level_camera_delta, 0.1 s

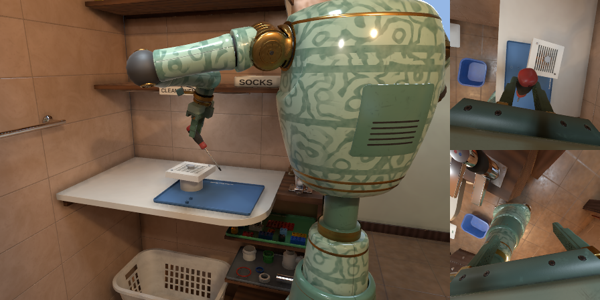R 465 313 1132, 0 100 0, 92 0 40, 110. L -109 234 1129, -24 94 25, 43 -12 89, 33. Base. Camera 514, 0 26 97, 100 0 0

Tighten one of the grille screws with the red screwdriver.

R500500500 L461486539507498527467 B500500500
